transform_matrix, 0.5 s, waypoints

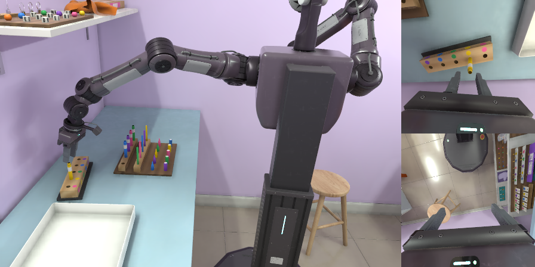R 375 -4 243, 0 0 -100, 0 100 0, 110. L -138 817 141, 1 25 -97, -100 3 0, 36. Base. Camera -1087 207 730, 90 11 -42, 14 -99 5
right matrix: -1.000 0.000 -0.002 0.375 0.000 1.000 -0.003 -0.004 0.002 -0.003 -1.000 0.243; gripper: 0.110
left matrix: -0.028 -1.000 0.008 -0.138 -0.968 0.029 0.251 0.817 -0.251 -0.001 -0.968 0.141; gripper: 0.036
base: 0.000 0.000 0.000

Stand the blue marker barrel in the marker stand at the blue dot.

right matrix: -1.000 0.000 -0.001 0.375 0.000 1.000 -0.001 -0.003 0.001 -0.001 -1.000 0.243
left matrix: -0.354 -0.931 0.094 -0.041 -0.902 0.366 0.231 0.788 -0.249 -0.003 -0.968 0.185
